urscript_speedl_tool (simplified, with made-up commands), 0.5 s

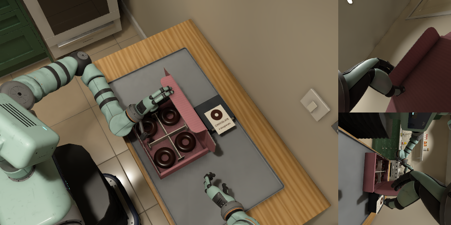R 167 1005 217, 25 70 67, -84 -18 50, 32, tips 13 17 104, 17 62 105, 3 62 105. L 13 940 491, 86 7 51, -11 99 4, 36, tips 13 -18 104, 19 -67 104, 3 -65 105. Base. Camera 1192, 1 91 41, 100 -1 0

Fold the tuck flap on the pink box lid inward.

right: speedl(in_tool([-0.104, 0.030, 0.030, -0.32, -0.20, -0.55]), a=5)
right: rq_move(151)
right: set_thumb([0.000, 0.000, 0.000])
right: set_index([0.000, 0.000, 0.000])
right: set_middle([0.000, 0.000, 0.000])
left: speedl(in_tool([-0.047, 0.031, -0.006, -0.52, -0.06, 0.36]), a=5)
left: rq_move(190)
left: set_thumb([0.000, 0.000, 0.000])
left: set_index([-0.001, 0.010, 0.002])
left: set_middle([0.001, 0.005, 0.000])
set_base([0.000, 0.000, 0.000])
